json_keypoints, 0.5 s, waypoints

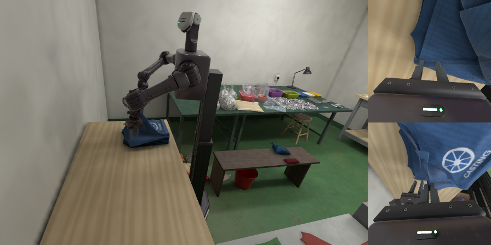R 368 -169 222, 1 46 -89, -89 -39 -21, 4. L 402 -16 106, 4 -5 -100, -87 -49 0, 31. Base. Camera 201 1173 852, -11 -88 -46, -99 8 9
{"right": {"points": [367.1, -224.3, 328.2, 378.8, -164.0, 224.4, 357.3, -173.5, 219.3]}, "left": {"points": [397.6, -9.0, 226.0, 379.7, -28.0, 106.2, 424.2, -3.1, 106.4]}, "base": [0.0, 0.0, 0.000]}

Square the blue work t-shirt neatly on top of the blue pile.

{"right": {"points": [367.0, -224.4, 328.3, 379.4, -163.9, 224.6, 356.8, -173.8, 219.2]}, "left": {"points": [388.0, -15.4, 205.8, 369.6, -33.9, 86.0, 413.3, -7.8, 86.0]}}
